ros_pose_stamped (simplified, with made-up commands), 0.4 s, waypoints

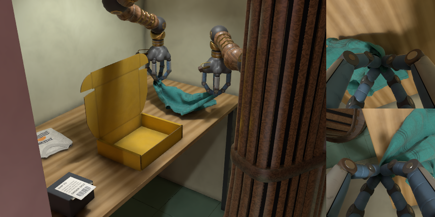R 434 -90 142, 0 1 -100, 85 -53 0, 7, tips 0 -14 175, 13 -1 173, 0 13 173, -13 -1 173. L 723 71 148, 1 0 -100, 74 68 1, 9, tips 0 15 174, 12 1 173, 0 -13 173, -13 0 173. Base. Camera -875 864 829, 80 -41 -43, -46 -89 -1
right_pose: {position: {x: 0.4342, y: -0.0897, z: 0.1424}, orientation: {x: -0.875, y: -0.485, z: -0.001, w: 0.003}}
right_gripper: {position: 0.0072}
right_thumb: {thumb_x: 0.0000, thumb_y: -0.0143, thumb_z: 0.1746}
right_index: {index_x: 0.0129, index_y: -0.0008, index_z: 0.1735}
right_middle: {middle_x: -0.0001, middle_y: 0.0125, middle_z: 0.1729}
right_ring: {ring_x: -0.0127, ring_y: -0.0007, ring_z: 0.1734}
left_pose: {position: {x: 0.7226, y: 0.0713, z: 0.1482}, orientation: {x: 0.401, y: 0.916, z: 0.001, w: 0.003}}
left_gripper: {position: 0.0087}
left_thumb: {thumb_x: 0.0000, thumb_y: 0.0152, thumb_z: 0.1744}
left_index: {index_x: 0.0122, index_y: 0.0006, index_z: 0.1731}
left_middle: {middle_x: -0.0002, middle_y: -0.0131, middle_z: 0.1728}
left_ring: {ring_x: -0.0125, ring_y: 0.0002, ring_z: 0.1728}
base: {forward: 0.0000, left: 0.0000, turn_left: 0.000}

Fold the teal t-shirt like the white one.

right_pose: {position: {x: 0.4244, y: -0.0904, z: 0.1360}, orientation: {x: -0.875, y: -0.485, z: 0.000, w: 0.001}}
right_gripper: {position: 0.0000}
right_thumb: {thumb_x: 0.0000, thumb_y: 0.0020, thumb_z: 0.1641}
right_index: {index_x: -0.0113, index_y: 0.0003, index_z: 0.1561}
right_middle: {middle_x: 0.0002, middle_y: -0.0116, middle_z: 0.1562}
right_ring: {ring_x: 0.0114, ring_y: -0.0003, ring_z: 0.1563}
left_pose: {position: {x: 0.7291, y: 0.0763, z: 0.1409}, orientation: {x: 0.435, y: 0.901, z: 0.000, w: 0.003}}
left_gripper: {position: 0.0000}
left_thumb: {thumb_x: 0.0000, thumb_y: -0.0007, thumb_z: 0.1643}
left_index: {index_x: -0.0115, index_y: -0.0003, index_z: 0.1561}
left_middle: {middle_x: -0.0002, middle_y: 0.0100, middle_z: 0.1566}
left_ring: {ring_x: 0.0103, ring_y: 0.0001, ring_z: 0.1567}
